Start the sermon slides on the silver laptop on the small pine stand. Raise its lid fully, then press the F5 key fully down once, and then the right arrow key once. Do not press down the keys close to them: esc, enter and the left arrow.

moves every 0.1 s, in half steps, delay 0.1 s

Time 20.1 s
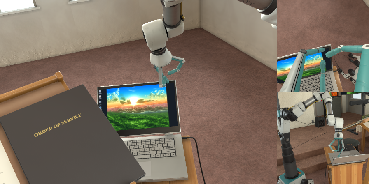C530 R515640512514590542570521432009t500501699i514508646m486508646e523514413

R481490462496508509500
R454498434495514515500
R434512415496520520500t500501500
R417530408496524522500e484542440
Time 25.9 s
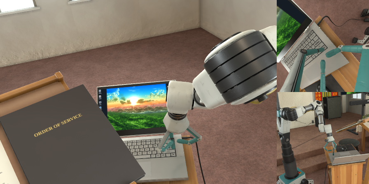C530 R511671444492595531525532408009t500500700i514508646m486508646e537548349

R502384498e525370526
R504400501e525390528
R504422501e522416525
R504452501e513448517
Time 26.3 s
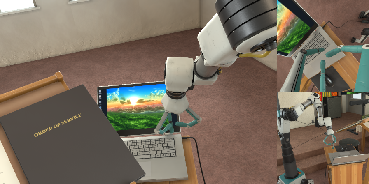C530 R511652444492595531525532408009t500500700i514508646m486508646e542527352

Re504476511
hold
hold
hold
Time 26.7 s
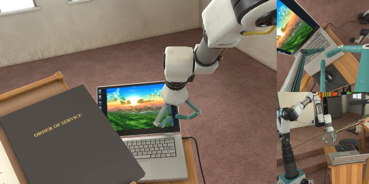C530 R512646444492595531525532408009t500500700i514508646m486508646e544521353

Rt500495501i502501505m499501505
Rt500472507i513507528m487507528
Rt500441507i539522548m462522549
Rt500431502i555531543m445532544
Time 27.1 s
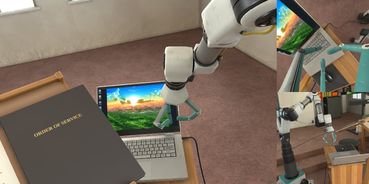C530 R512646444493595531524532408036t500480705i523513668m477513667e544521354

Rt500438493i545526522m454526522
Rt500464492i522513505
Ri512507499m488507499
hold
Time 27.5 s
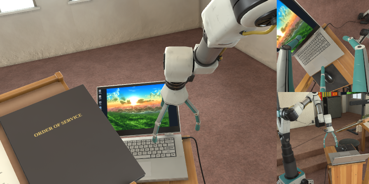C530 R512647444493595531525532408169t500406700i577544701m422544701e544521354

Ri505503499
hold
hold
hold
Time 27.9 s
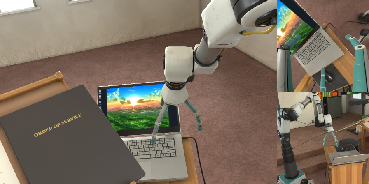C530 R512647444493595531525532408175t500404700i584548699m417548700e544521354

hold
hold
hold
hold
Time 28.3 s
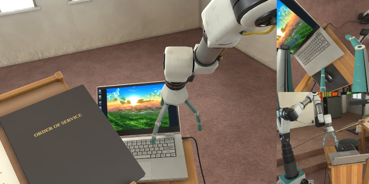C530 R512647444493595531525532408175t500404700i584548699m417548700e544521354

done
